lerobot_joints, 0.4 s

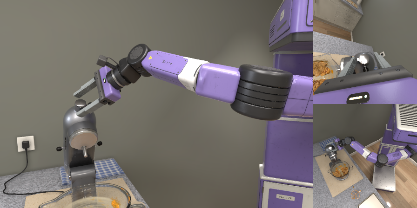R joints 50 96 81 68 123 53 80, 421 -847 493, 6 -85 -53, -49 -49 72, 66. Torso joints 615. Camera 1067 -339 629, -92 -35 -17, -35 94 0
{"j1.pos": 49.7, "j2.pos": 95.7, "j3.pos": 80.9, "j4.pos": 67.8, "j5.pos": 123.2, "j6.pos": 52.6, "j7.pos": 80.2, "grip.pos": 60, "t1.pos": 615.0}

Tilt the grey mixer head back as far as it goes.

{"j1.pos": 44.1, "j2.pos": 97.2, "j3.pos": 79.7, "j4.pos": 78.1, "j5.pos": 123.9, "j6.pos": 55.8, "j7.pos": 75.1, "grip.pos": 95, "t1.pos": 615.1}
